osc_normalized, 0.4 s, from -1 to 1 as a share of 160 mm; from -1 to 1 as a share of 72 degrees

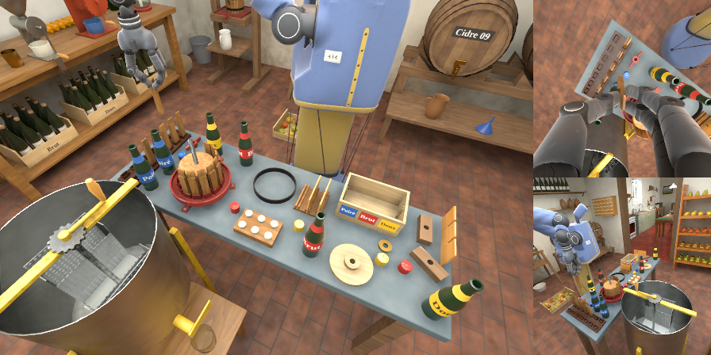R 440 -679 362, -1 1 -100, -24 97 1, 3, tips 0 -13 177, 15 13 178, -15 13 178. Base. Camera 1216 -144 824, -65 -10 -75, -17 99 1

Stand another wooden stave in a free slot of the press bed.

[0.566, 0.279, 0.040, -0.006, -0.001, 0.185, 1.00, 0.000, 0.000, 0.000, 0.000, 0.000, 0.000, 0.000, 0.000, 0.000, 0.000, 0.000, 0.000]
